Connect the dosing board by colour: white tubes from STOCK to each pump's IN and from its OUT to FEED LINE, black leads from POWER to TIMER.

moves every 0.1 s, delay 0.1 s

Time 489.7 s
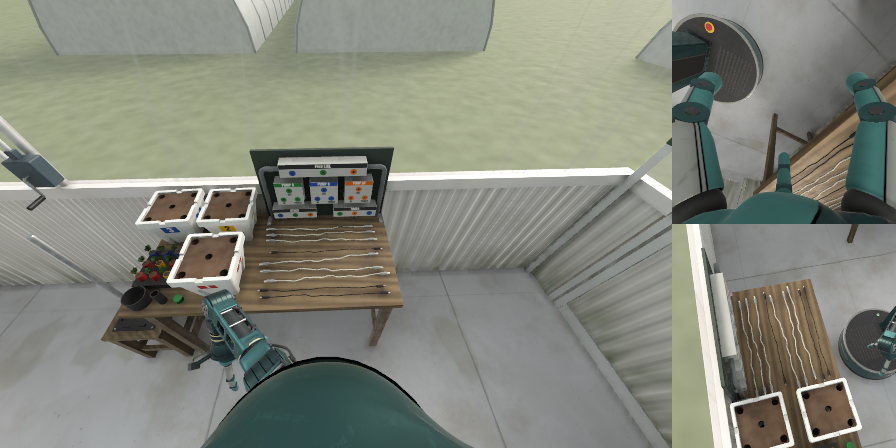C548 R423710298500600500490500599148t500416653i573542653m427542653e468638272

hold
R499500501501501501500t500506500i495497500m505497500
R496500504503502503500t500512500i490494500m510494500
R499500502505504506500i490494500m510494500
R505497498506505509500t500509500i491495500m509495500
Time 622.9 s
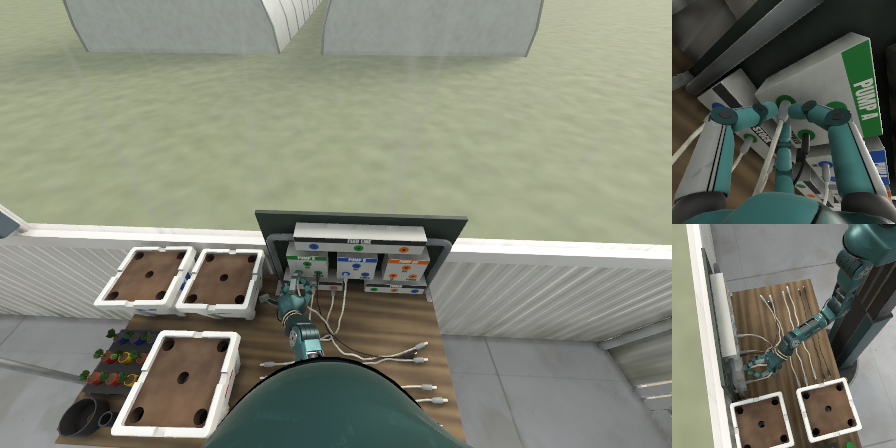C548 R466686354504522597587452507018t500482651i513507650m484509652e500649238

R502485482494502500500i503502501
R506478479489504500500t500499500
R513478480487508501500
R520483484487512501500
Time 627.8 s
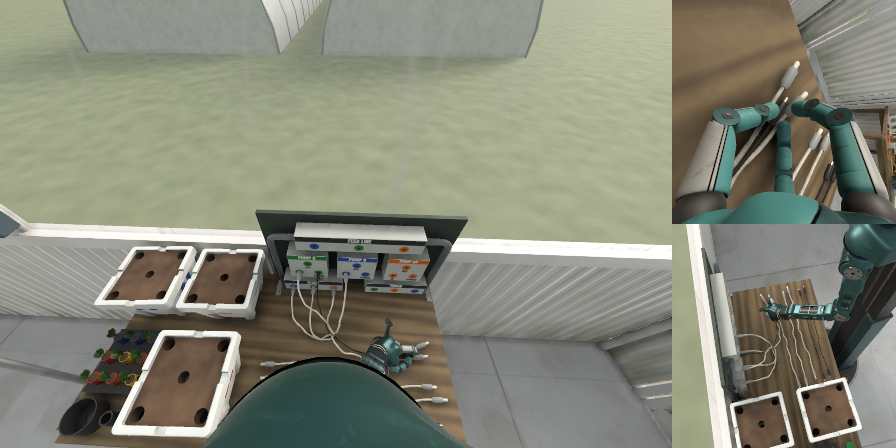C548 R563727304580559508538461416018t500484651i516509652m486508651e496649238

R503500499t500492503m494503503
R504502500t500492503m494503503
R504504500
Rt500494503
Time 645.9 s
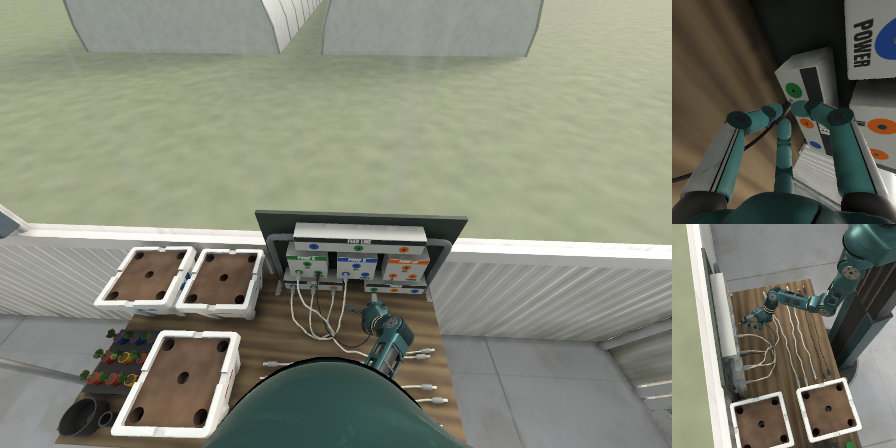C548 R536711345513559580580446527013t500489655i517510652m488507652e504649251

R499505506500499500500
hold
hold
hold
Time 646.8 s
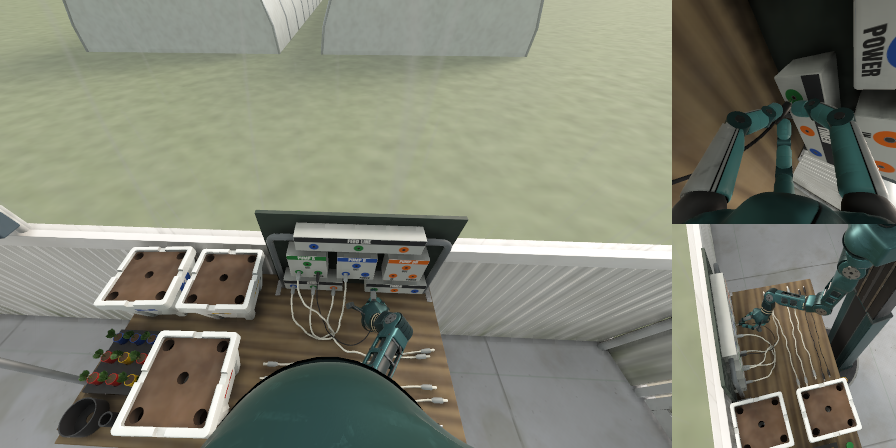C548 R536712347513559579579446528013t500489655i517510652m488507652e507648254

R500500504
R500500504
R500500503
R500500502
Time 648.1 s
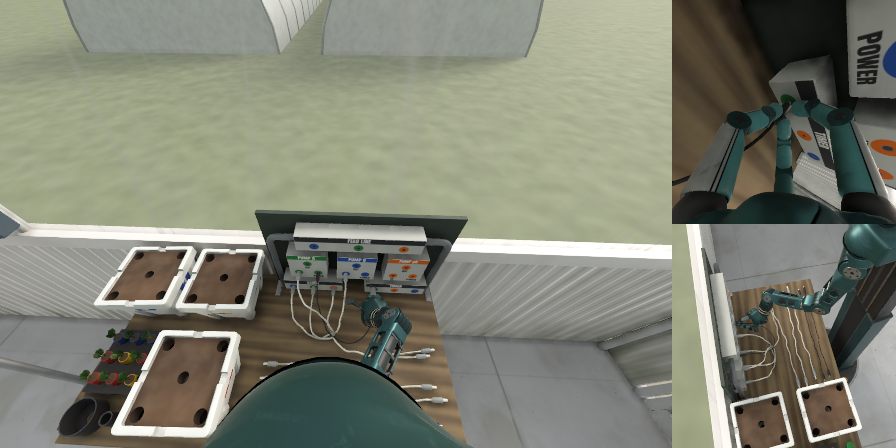C548 R536712351513560579580446527013t500489655i517510652m488507652e508648257

hold
hold
R501501501t500505498m507496497
R501502499502500500500t500501500m501500500
R501504498508499500500t500499500i501501500m499500500
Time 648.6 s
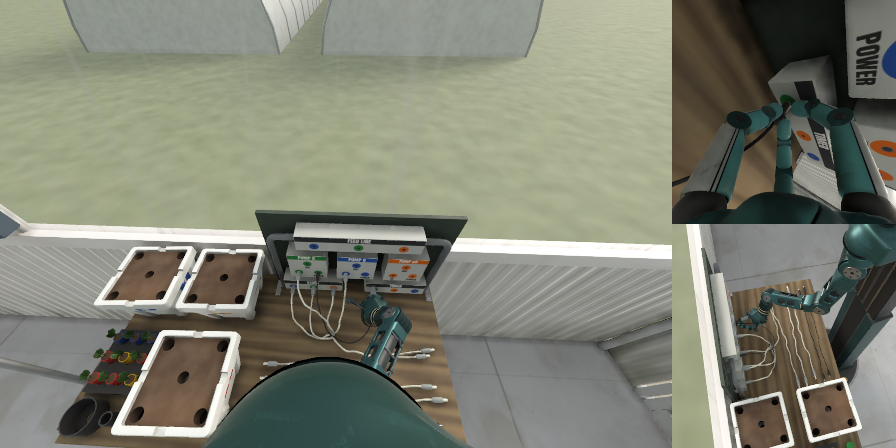C548 R536712351513560579580446528013t500489655i517510652m488507652e508648258

R501506498515497499500t500499500i502501500m499501500
R502507498518497499500t500498499i503502500m498501499
R502508498518497499500t500497499i503502500
R502509499518497499500t500491498i505503500m494503500
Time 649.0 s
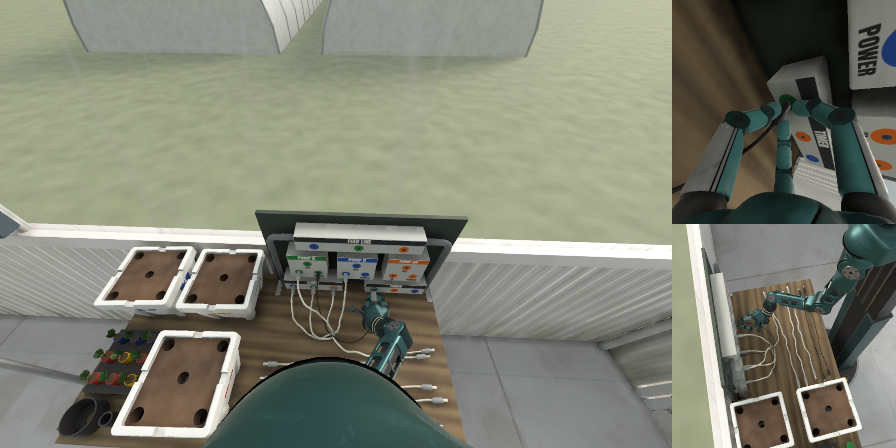C548 R537713350511544589578441519017t500487655i518510652m486508652e508648255

R502508499517497499500t500491497i503502500m494503500
R502504499510499499500t500495498i501500500m497502500
Rt500500499i498499500m501500500
Ri497498500
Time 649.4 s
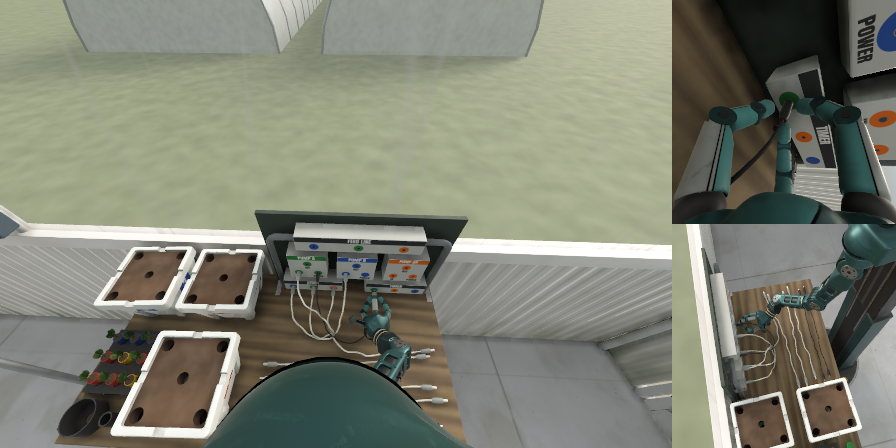C548 R537715349508522597577437508030t500478652i522513652m481511652e513647259

R498500499i496498501
hold
hold
Rt500504501i496498500m503498501
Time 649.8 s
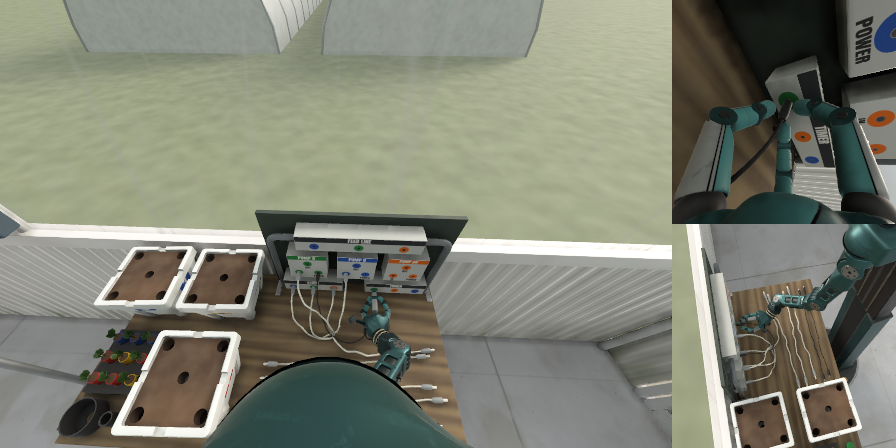C548 R537715350509522597577437508025t500480652i519511653m483510652e513647259

Ri495497500
Rt500504500i495497499m504498500
Rt500506500i495497500m505497500
Rt500506500i495497500m505497500
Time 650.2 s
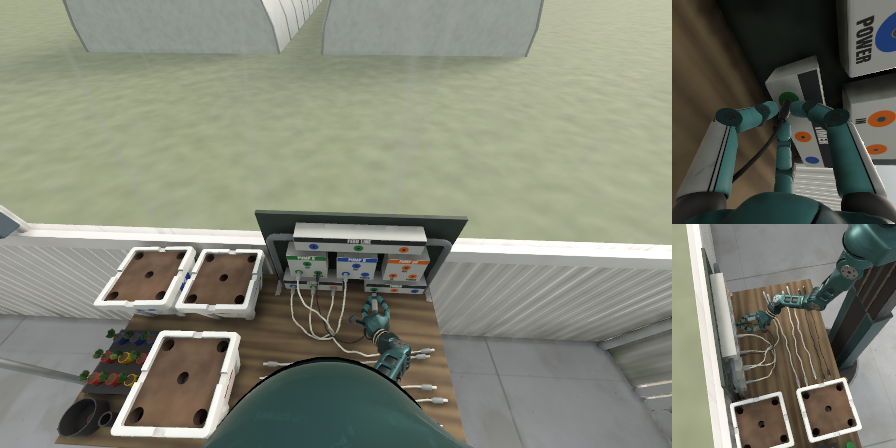C548 R537715349508522597577437508017t500483653i514508653m485509653e513647259

Rt500505500i495497500m505497500
Rt500500499i500500499
Rt500517490i479488485m521488486
Rt500532478i463478465m536479466
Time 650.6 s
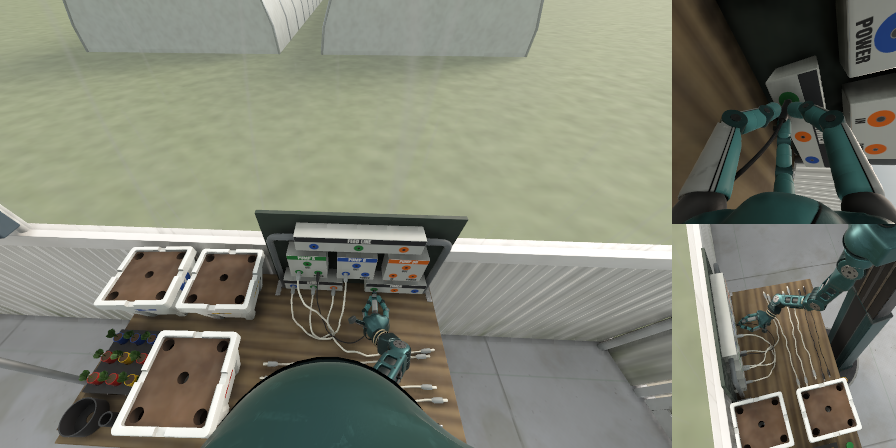C548 R537715349508522597577437508010t500487654i512507654m488507654e513647259

Rt500535475i460477461m539478460
R500499501t500530479i465479468m535480467
R500498503i465480469
R500498505
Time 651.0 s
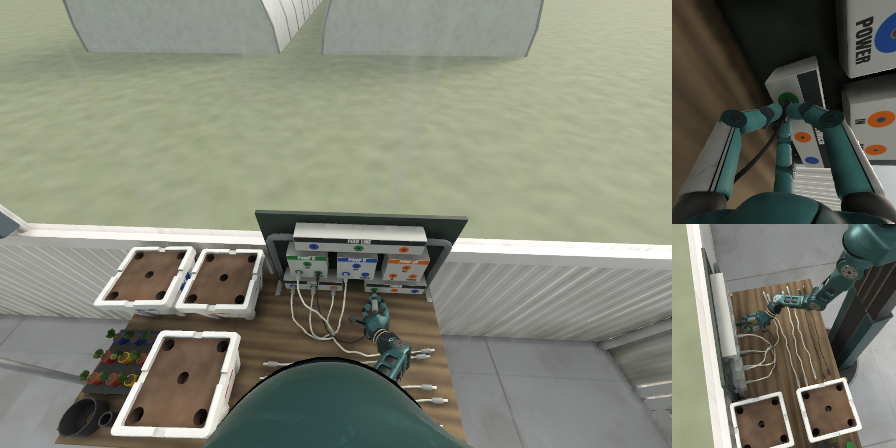C548 R537715350508522597577437508006t500488652i510506651m490506652e513647259

R501498507t500533476i462478463m538478461
R501498510t500536472i459476457m541476455
R501498511t500539467i457475450m543475448
R501498511t500539468i457475451
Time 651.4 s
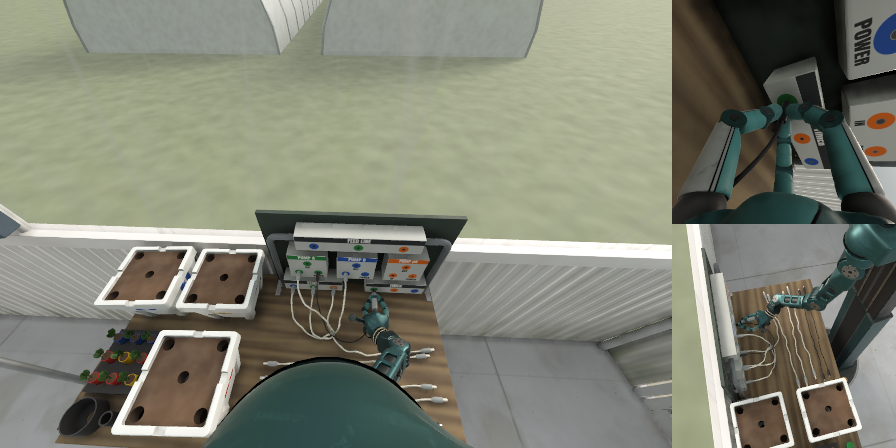C548 R537715351508523597577437508006t500489652i510506651m490506652e513647260

R502498512m543475449
R502498514
R502497517
R502497518
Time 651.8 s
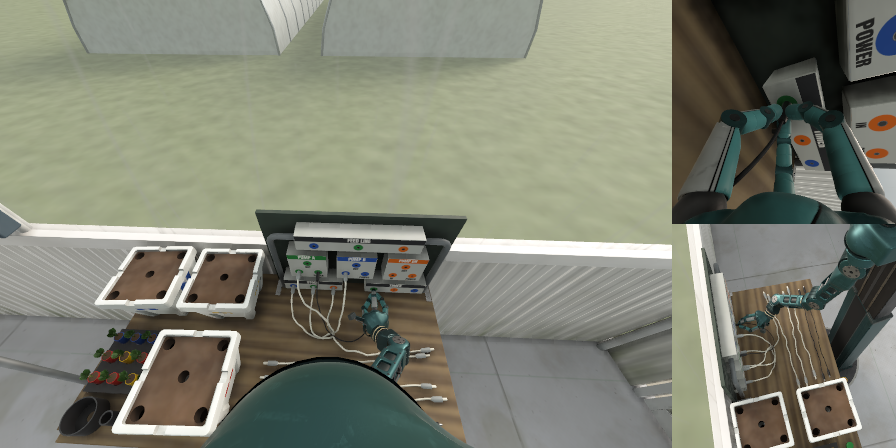C548 R537715353508523597578437508005t500489651i509505651m490506652e514646263

hold
hold
hold
R502498514
R502498510
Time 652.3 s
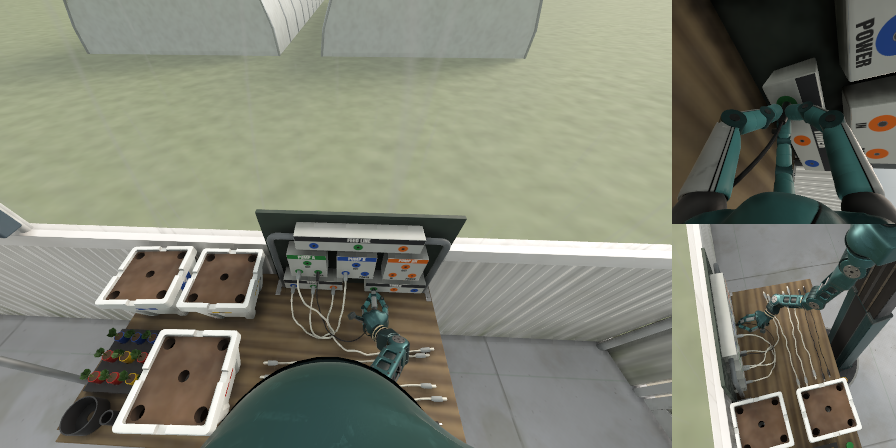C548 R537715353509523597578437508005t500489651i509505651m490506652e514646263

R502498507
R501499504
R501499501
R500499499
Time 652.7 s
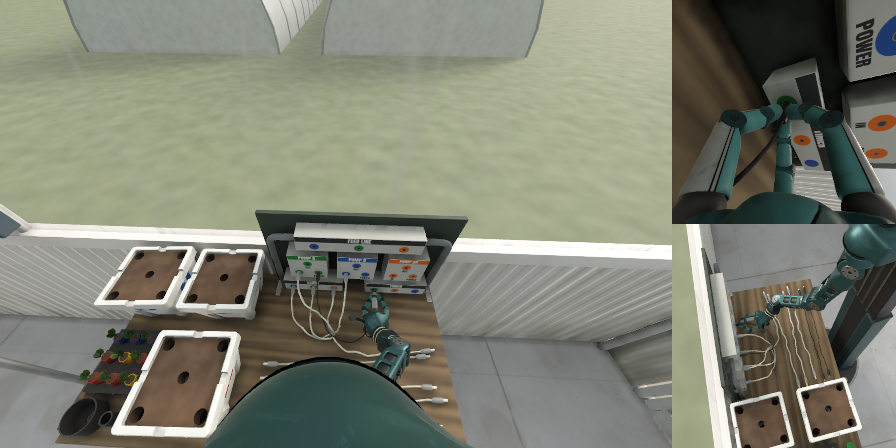C548 R537715351509523597577437508005t500489652i509505651m490506652e513646260

R500499498
R501499498t500537470i459476454m542476453
hold
Rt500539468i457475450m543475449
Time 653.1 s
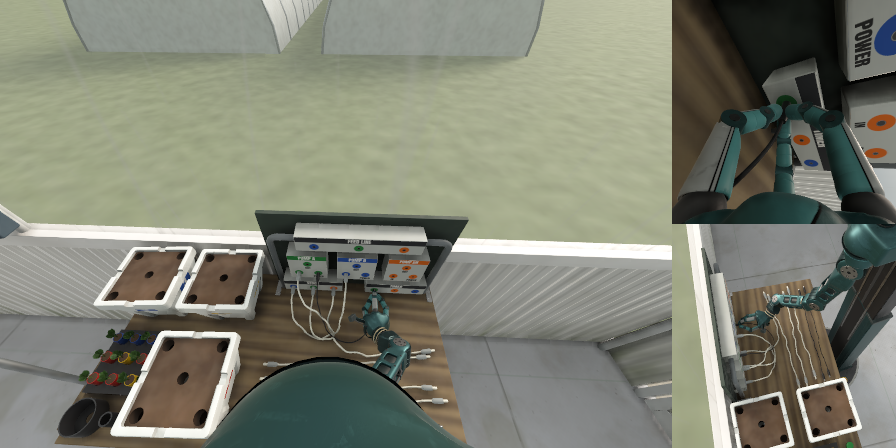C548 R537715350508523597577437508005t500489652i509505651m490506652e513647259

hold
R500500499
hold
Rt500537470i458476454m542476453
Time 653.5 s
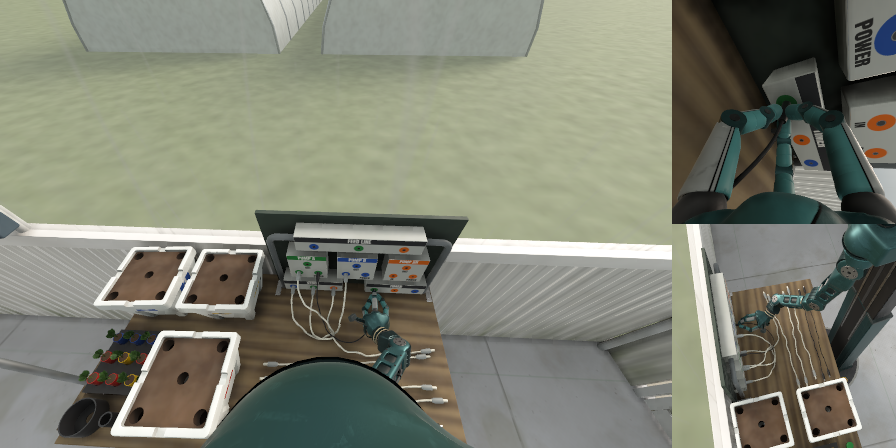C548 R537715351508523597577437508005t500489652i509505651m490505652e513647259

Rt500529480i467481470m534480469
Rt500510495i487492492m513492492
Rt500499500i500500501m500500501
Rt500499500i501500500m499500500
R500500499t500499499i501500499m499501499
Rt500499499i501501499m499501499
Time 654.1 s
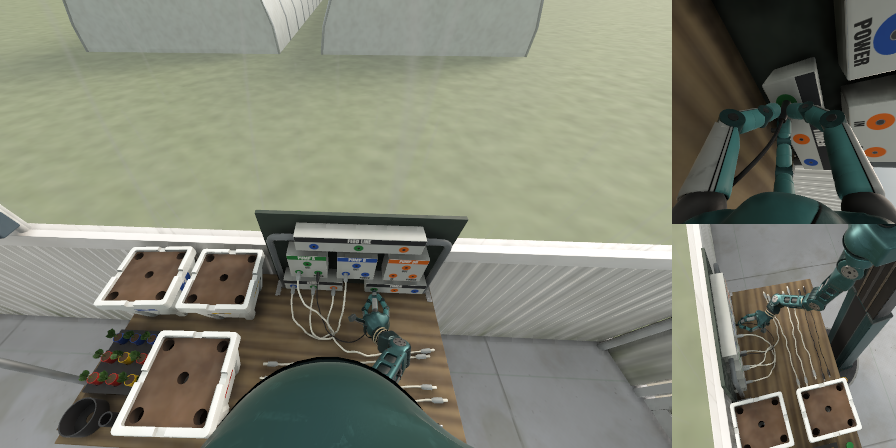C548 R537715351508522597577437508010t500486652i511506652m489507653e513647259

Rt500495499i504502499m495503499
Rt500493500i506503500m494504500
Rt500495501i505503501
Rt500498501m497501501
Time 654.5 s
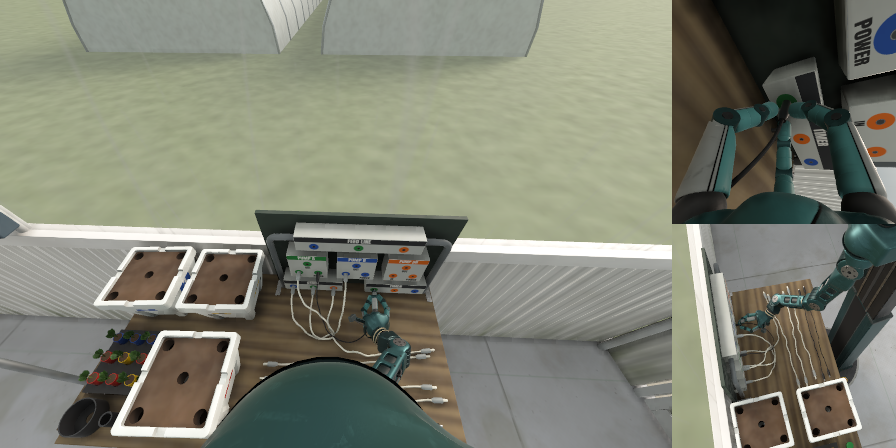C548 R537715350508522597577437508018t500482652i514508651m485509652e513647259

R500499499
R500497495
R499494490499500500500
R499489487496501501500
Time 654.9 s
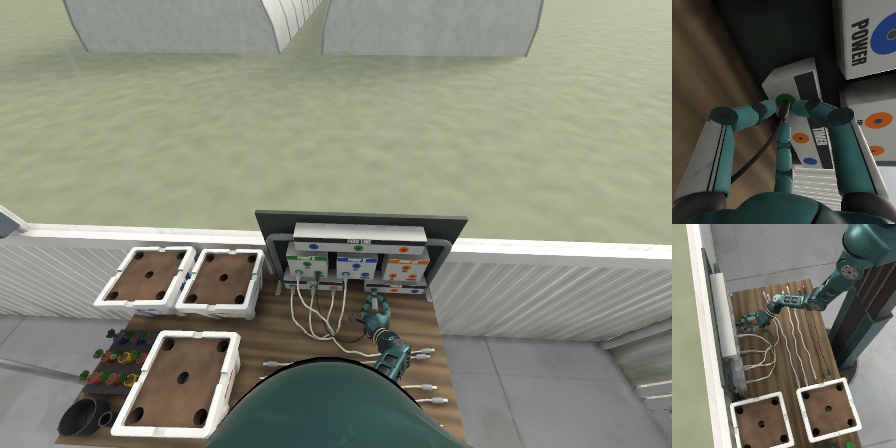C548 R537714349508523597577437508024t500479652i517510652m482510653e512647258

R499484485494503501500
R501481484492506501500
R503482484490509502500
R507485485492513503500
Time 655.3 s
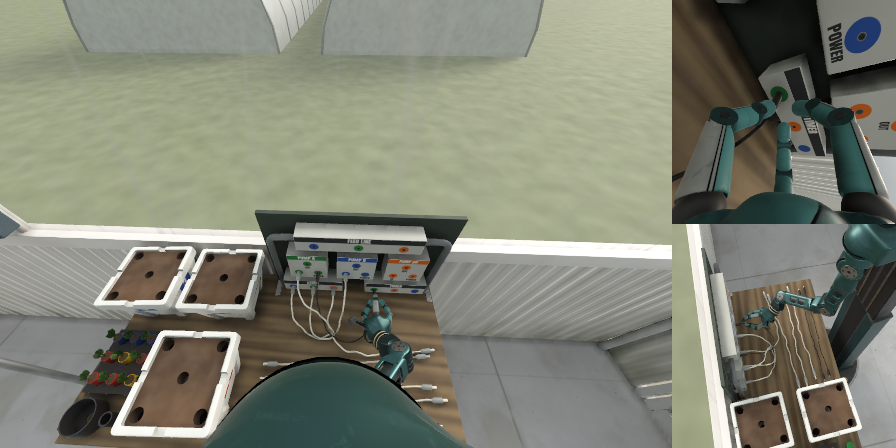C548 R537708343512531594578439510024t500480652i517510652m482510653e503649248

R509489486494516504500
R510493486497517504500
R511497487499517504500
R512500487499518504500
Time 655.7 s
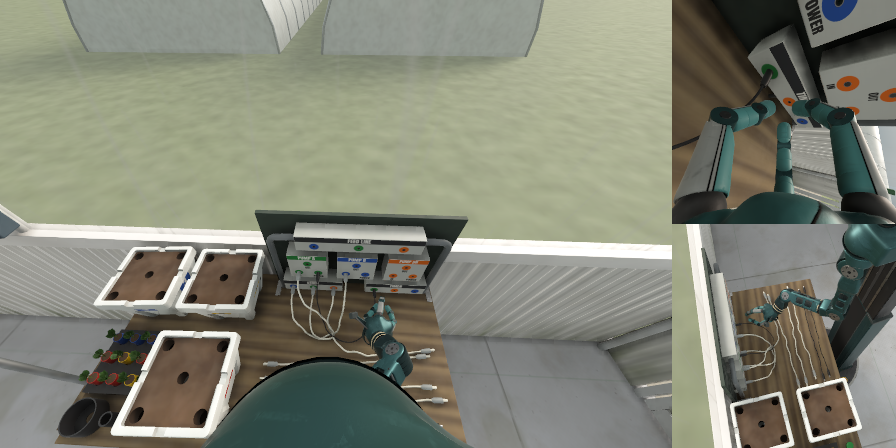C548 R541703336530542586583444498024t500480652i517510652m482510653e496649240

R512501488500518504500
R512502488500518503500
R512502487500518503500
R512503487500518503500
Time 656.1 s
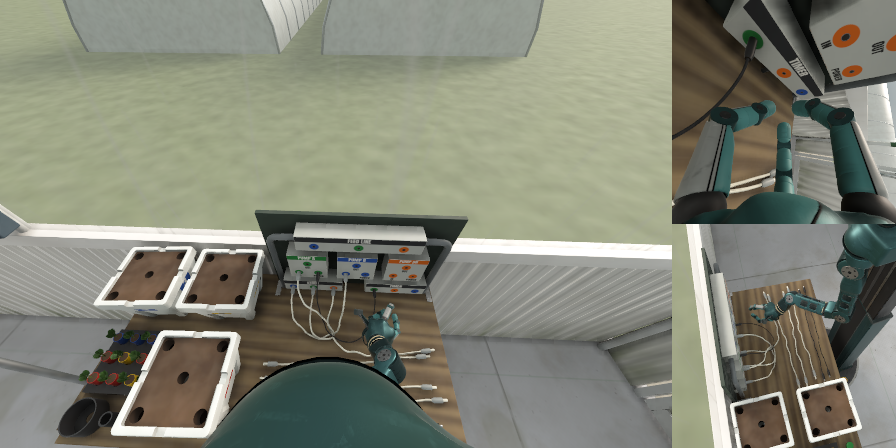C548 R547704330550545574582449476024t500480652i517510652m482510653e492649235

R512504487499517503500
R512504487499517503500
R513505487500518503500
R513505487500518503500
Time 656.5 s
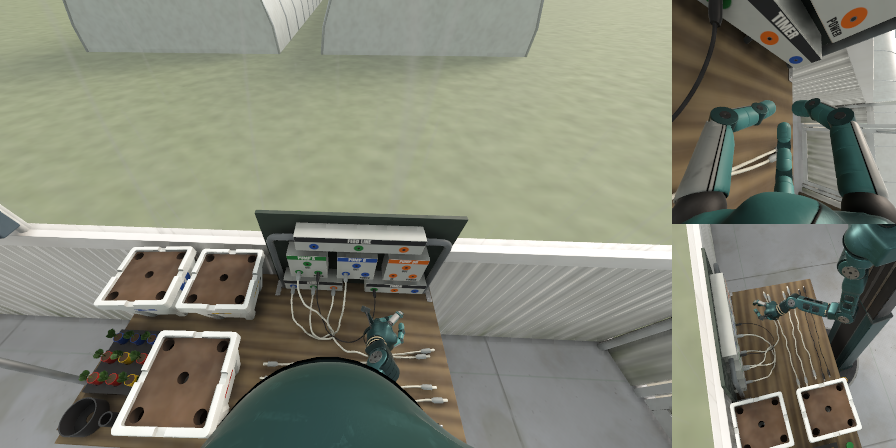C548 R553705324565548558575452455024t500480652i517510652m482510653e491648233

R513506487499518504500
R513506487499518504500
R513506487500518503500
R513508487500518504500
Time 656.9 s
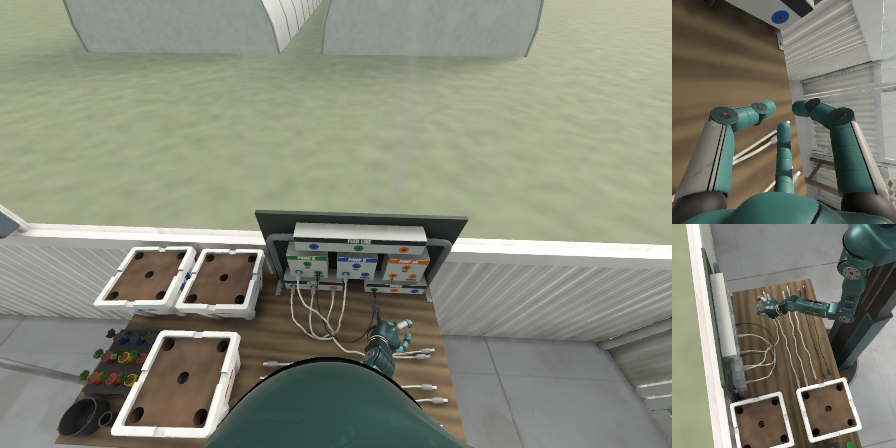C548 R559708318576552538563455436024t500480652i517510652m482510653e492649233

R514509487500518504500
R514510487500518504500
R513514486500518504500
R512519488500516503500
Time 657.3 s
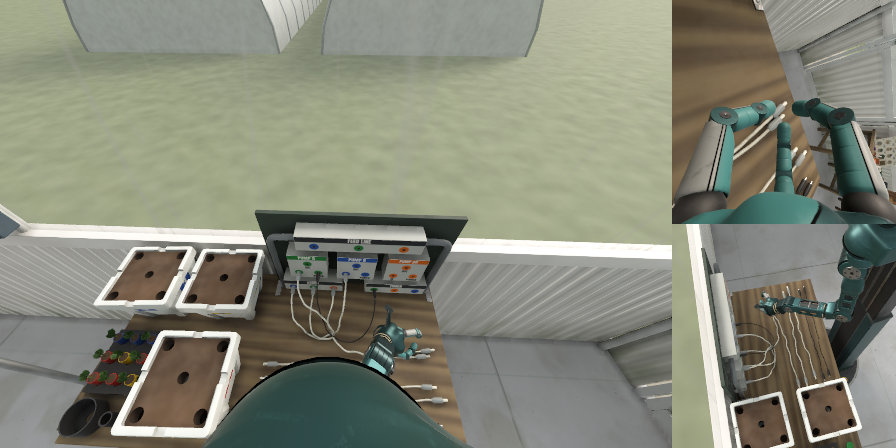C548 R566712311581557517546458421024t500480652i517510652m482510653e494649235

R510522491500512503500
R505519494500507502500
R502514497500504501500
R500507499
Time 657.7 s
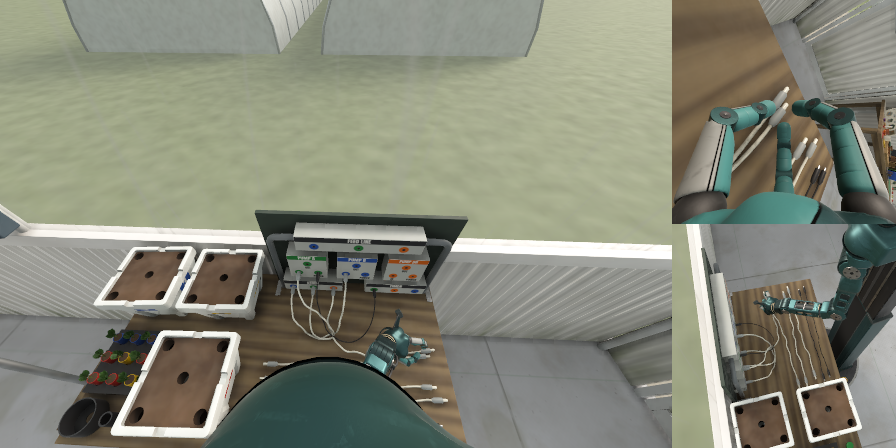C548 R570720307580560503533460414024t500480652i517510652m482510653e497649241

R500502500500500500500
hold
R500500500
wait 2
R509500499499498506500t500502499i498499499m503498498
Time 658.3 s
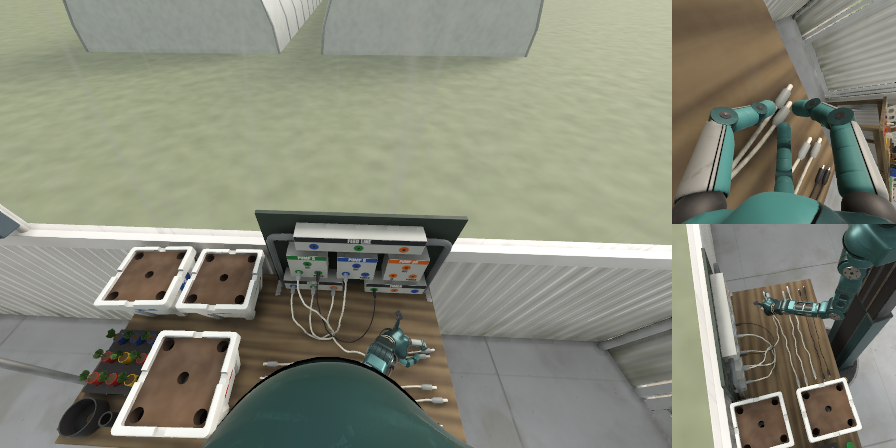C548 R570723306580560501531460414024t500480652i517510652m482510653e498649242

R518500500498495512500t500506498i493496497m508495496
R521500502498492514500t500502499i498499499m503498499
R521500503499492514500t500505498i494496497m506496497
R521500503499493514500t500497501i503502502m496502502
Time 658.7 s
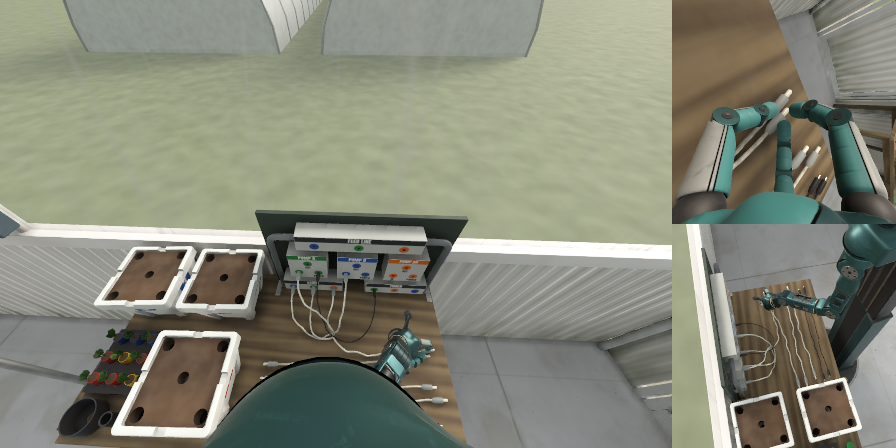C548 R576723306570571505542463417015t500483651i513508651m487507650e501649245

R521500502498493514500t500502499i497499499m502499499
R521500501498493515500t500497502i504502503m496502503
R519501501498493514500
R512506500499496508500i503502502m497502502
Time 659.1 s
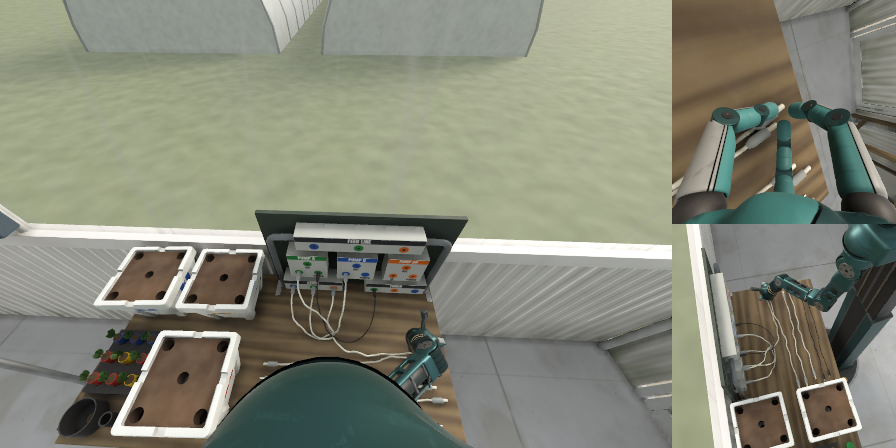C548 R584724307552585510558473423015t500483651i513508651m487508651e513648253

R504511500
R500511500
R499508500
R499504500
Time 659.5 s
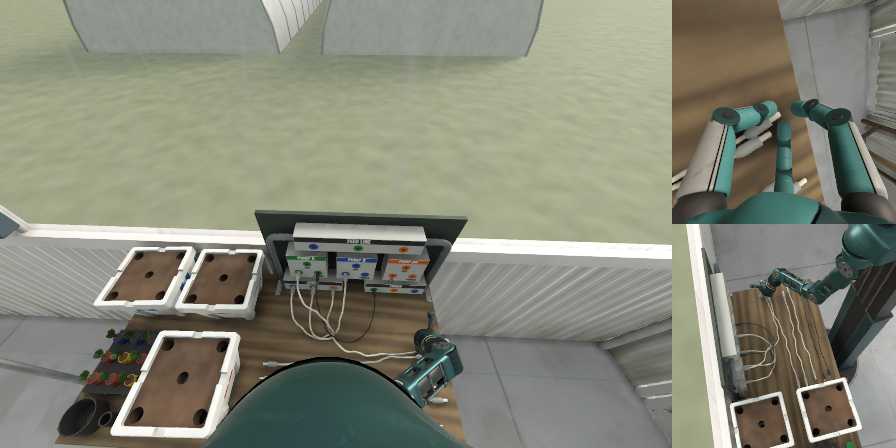C548 R587727308546588511563477426020t500481653i516509653m484509653e520645256

hold
hold
Rt500505501m507496497
hold
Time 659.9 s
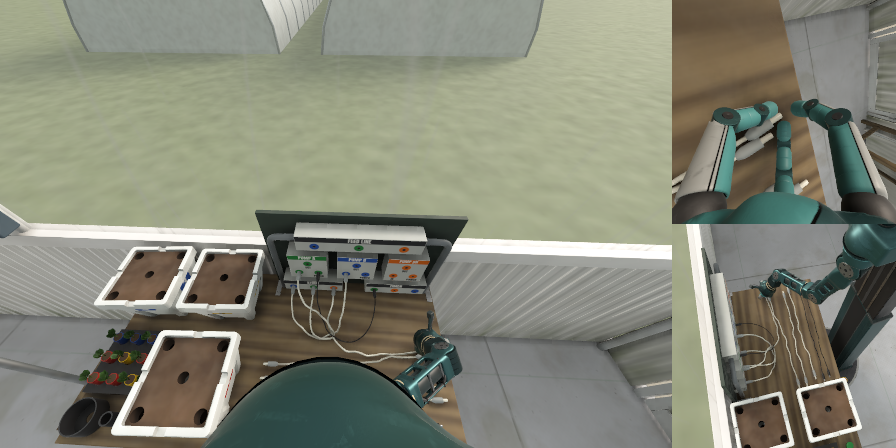C548 R587728308546588511563477426019t500482652i516509653m484509652e521645257

Rm507496497
Rm503498498
Rm503498498
Rt500499500m503498498
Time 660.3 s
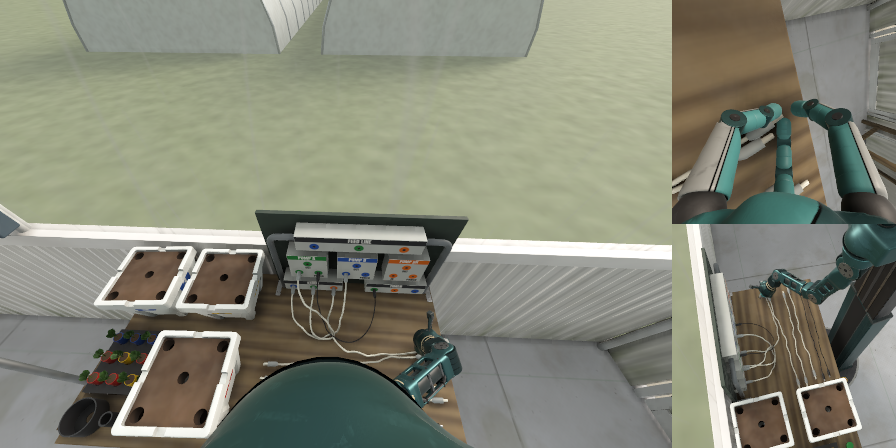C548 R587728308546588512563477426011t500488653i516509653m490506650e521645257

Rm503498498
hold
hold
hold
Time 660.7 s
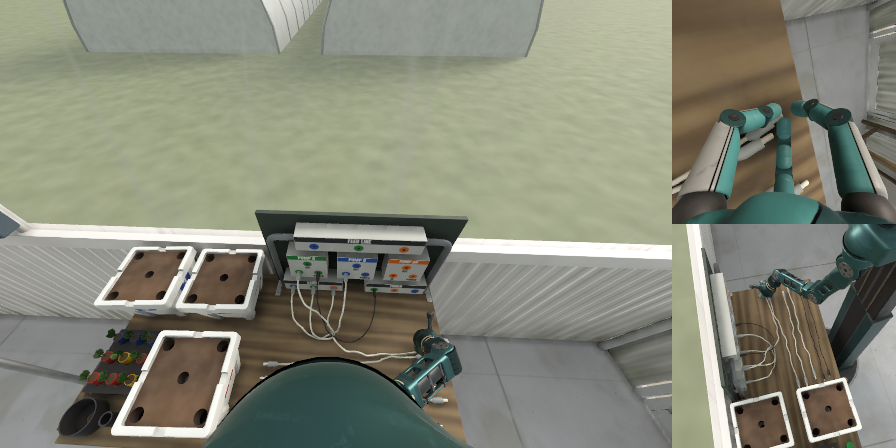C548 R587728308546588512563477426011t500487652i516509653m492505649e521645257

R500503502
R500504506
R500503511499497500500t500498502
R499503516499495500500t500496502
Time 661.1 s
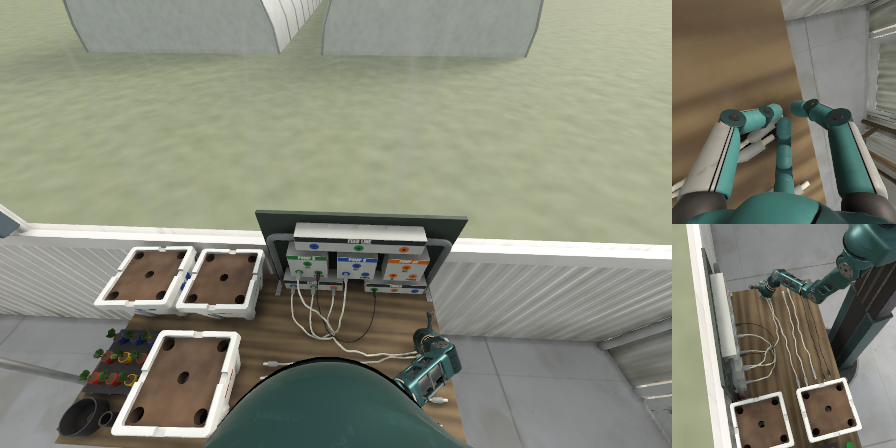C548 R587728309546588511563477426010t500488652i516509653m492505649e522645258

R499503519500494500500
R499503519500494501500t500495502
R498502518500494501500t500494503
R498502517500494500500m502499499
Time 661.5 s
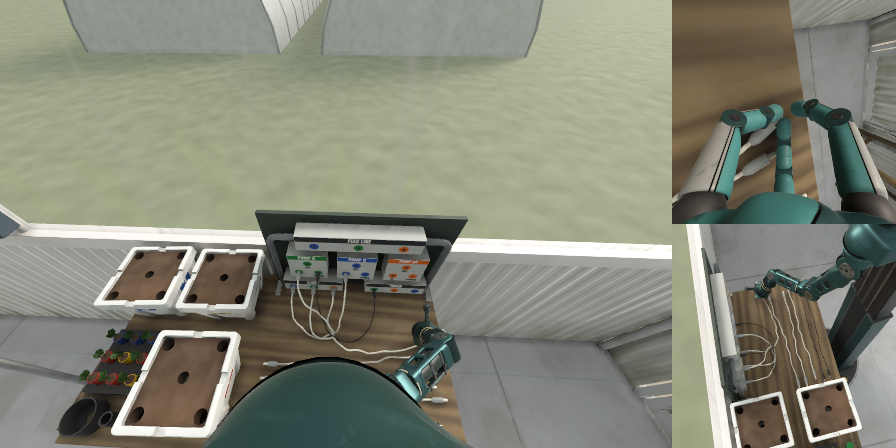C548 R587728317545588515569477431010t500489651i516509653m491505649e526643262

R499503511
R499503504
Rt500494503
hold
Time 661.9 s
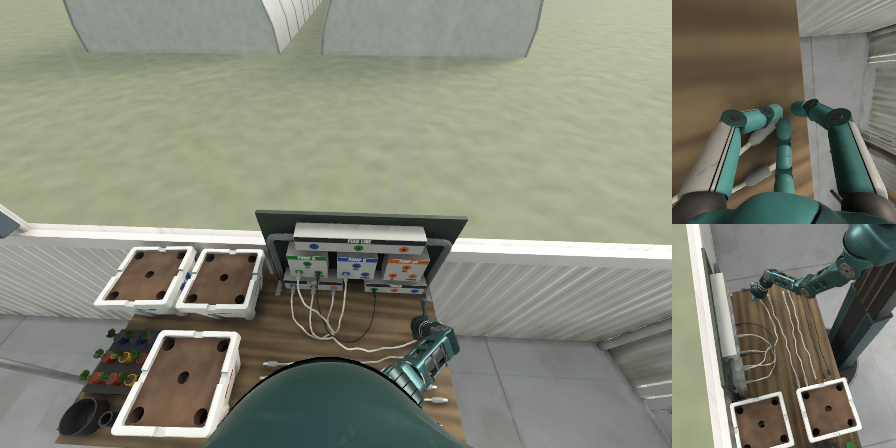C548 R587728321544588517572477435010t500489652i516509653m491505649e528641265

R499501500t500495502m501499500
R499493501t500499501m501500500
R497485500500500499500t500501499m499500500
R491487499501503494500t500498499i502501500m496503501
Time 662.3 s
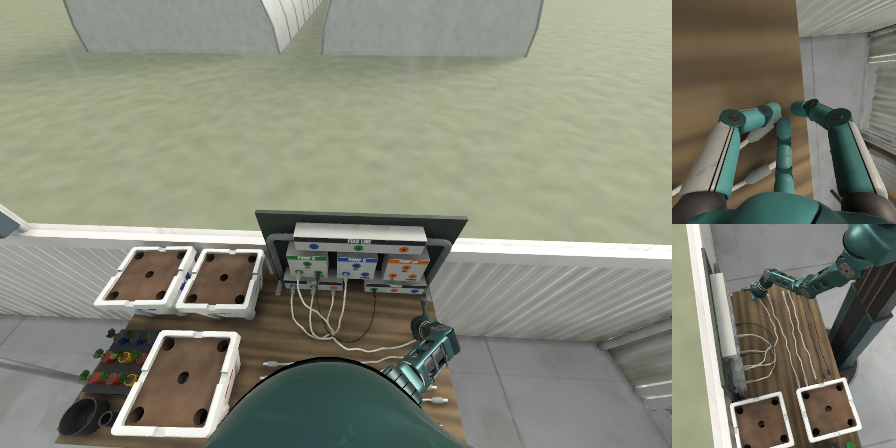C548 R587727321544588517572477435012t500486653i516509653m492505649e527642264

R482495496502506489500t500493499i504502500m492505502
R478499495504507486500i502501500m493504503
R478499495504507486500m495503503
R479500496504507486500t500498501m497502502
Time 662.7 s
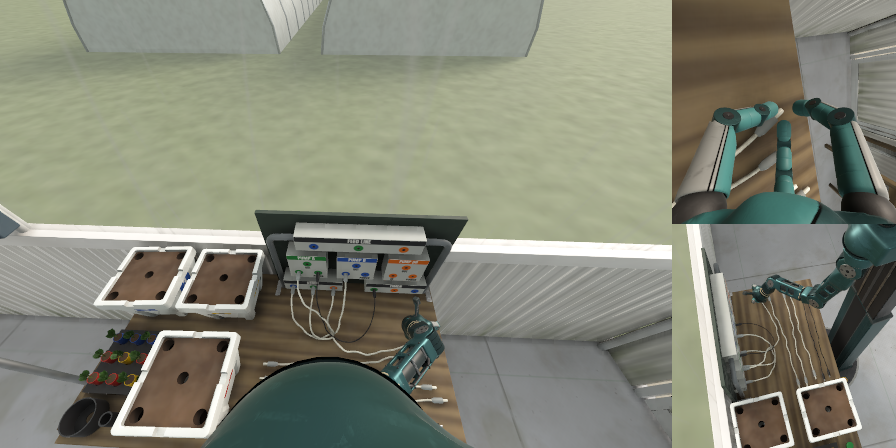C548 R581723320557581516564469429021t500482652i518511653m486508651e514647257

R480500496504507486500
R480500496503507486500
R482500497503507488500
R488500498503504492500
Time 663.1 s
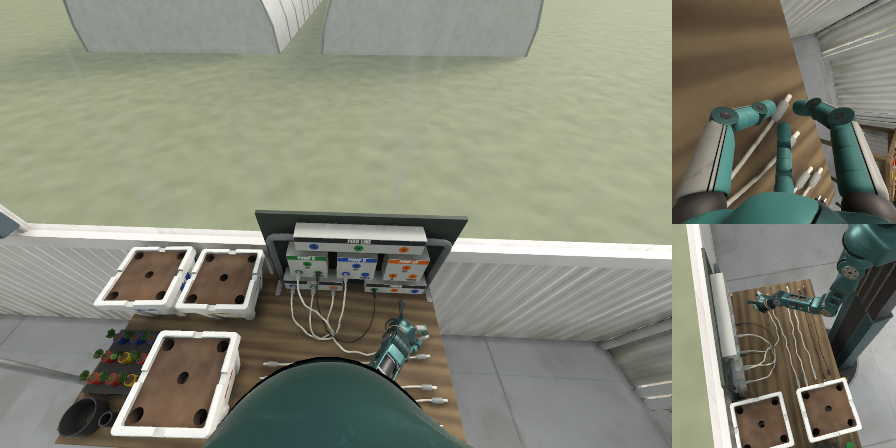C548 R572723318574566513548461421024t500480653i518511653m483510652e503649248

R495500499
hold
R500501500500500500500
R500501500
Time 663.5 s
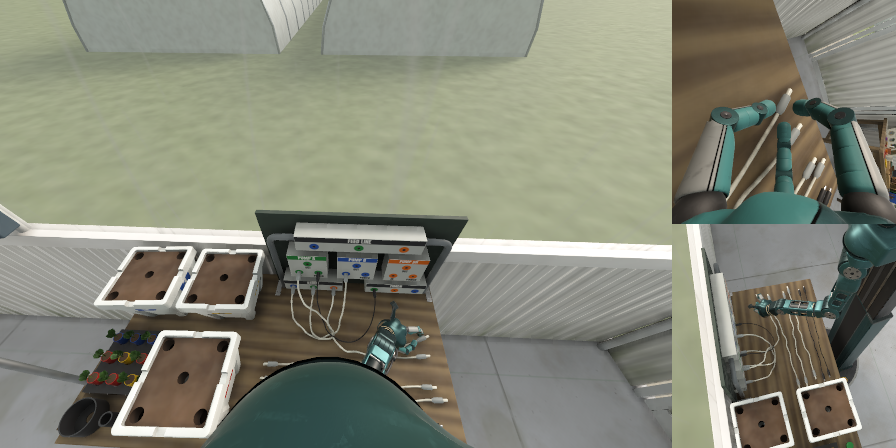C548 R569722317579560512542460419024t500480653i518511653m483510652e501649247

hold
hold
R506501498499498504500i499499500
R513502497498496508500
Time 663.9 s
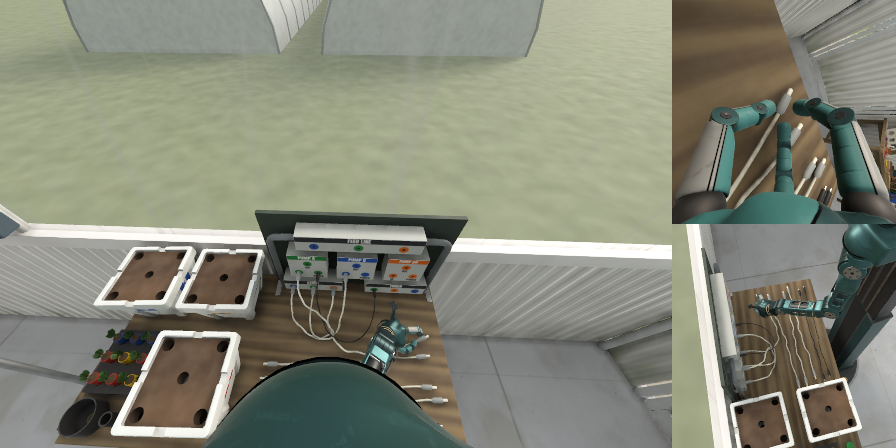C548 R569723317579560512542460419024t500480653i518511653m483510652e501649247

R515502497498494509500
R514504498499494508500
R510508499499497505500
R505511500
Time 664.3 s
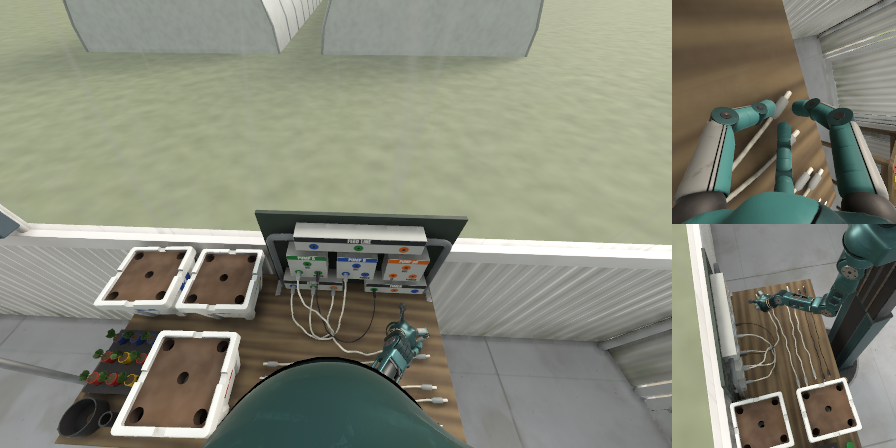C548 R575724316570570516553464423024t500479653i517510653m483510652e504649249

R501510500500500500500
R500507500
Rt500499500
hold
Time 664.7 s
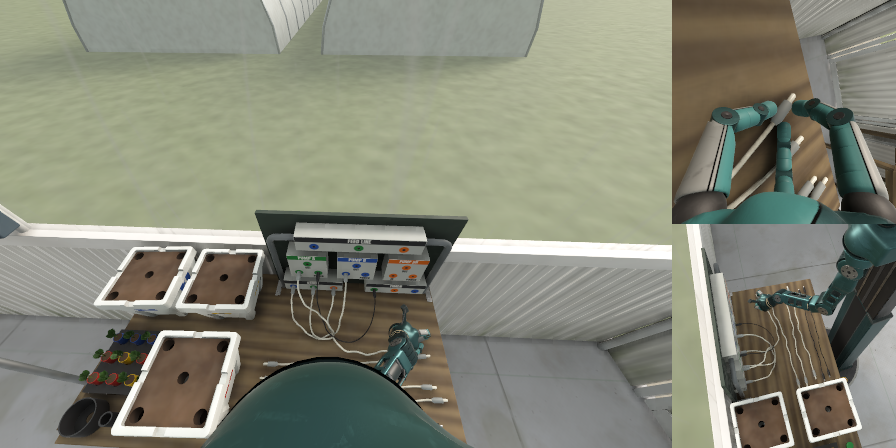C548 R576728316569570517554465423022t500482652i517510653m483510652e507649251

R500504499t500498501
R499504499
Rt500508501m509495500
Rt500522494m519489491
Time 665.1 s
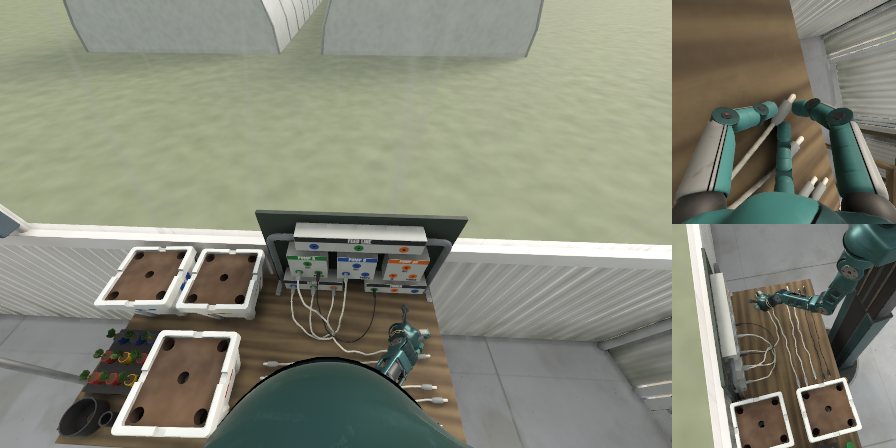C548 R576728317569570517554465423021t500482652i517510653m484510652e507649252

Rm518490492
Rt500516494m515490491
Rm515490491
Rm516490491
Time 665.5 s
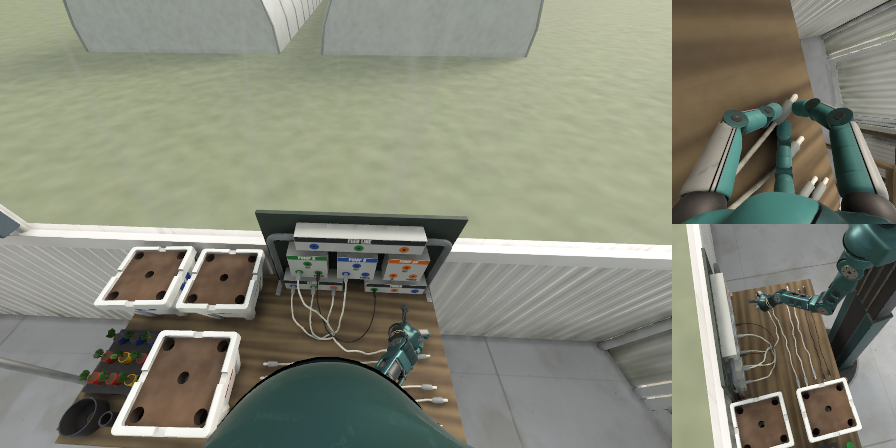C548 R576728317569570517554465423015t500488653i517510653m486508653e507649252

Rm516490491
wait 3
R499495499499499501500
R498485500499497500500
R497472504499493499500
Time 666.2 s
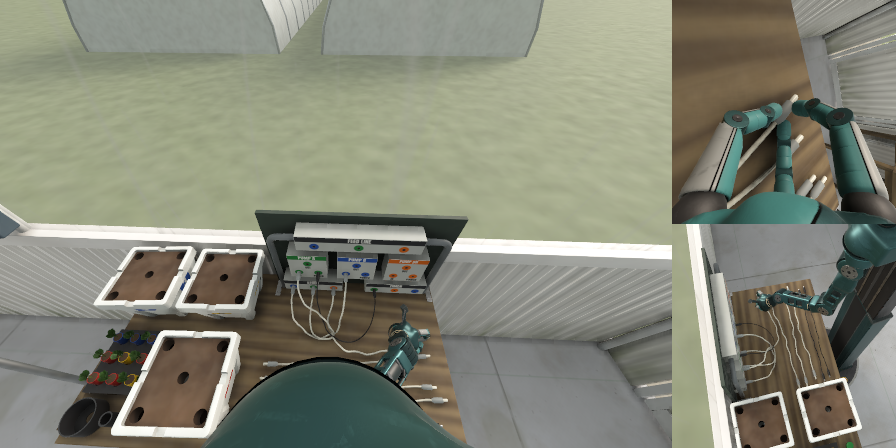C548 R576726316569571517555465425016t500488654i517510653m486508653e506649251

R492465507499488499500
R490467508499484499500
R490473509498483498500
R490477510498483498500
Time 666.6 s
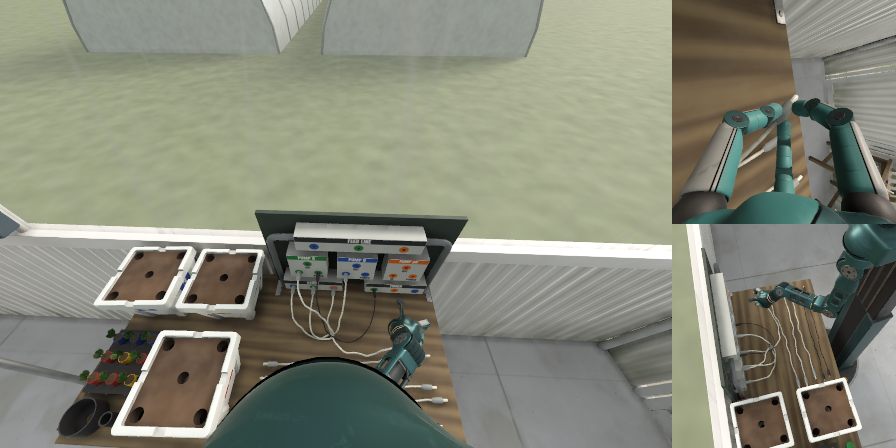C548 R572712320565570529568462437015t500488654i517510653m486508653e502649247

R490480510498483499500
R490481509498483499500
R489480510499483498500
R488480510499484498500
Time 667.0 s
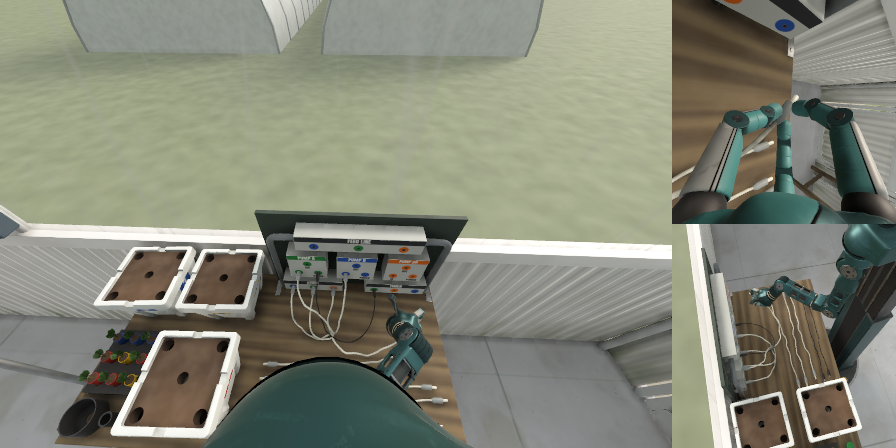C548 R567703324557570543581459458015t500488654i517510653m486508653e501649246

R488481509499483498500
R488481510498483498500
R488481510498483498500
R488482510499483498500
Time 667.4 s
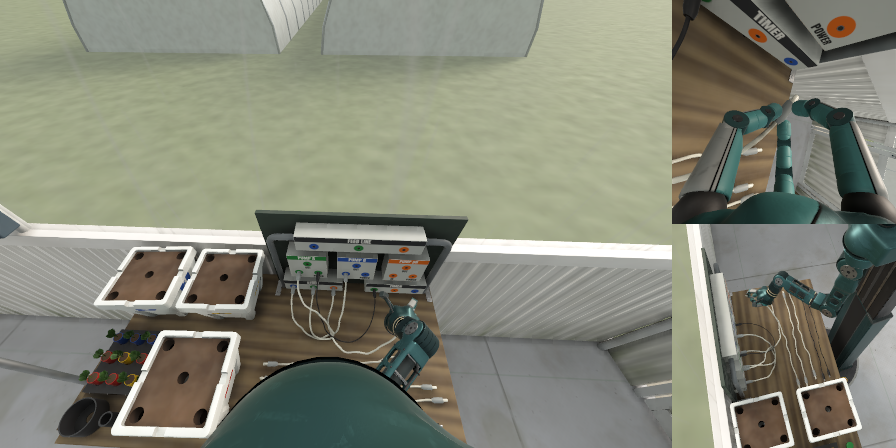C548 R561694329547569555588455481015t500488654i517510653m486508653e503649247

R488483509499483499500
R487482510499483498500
R487483510498484498500
R488485512498484498500
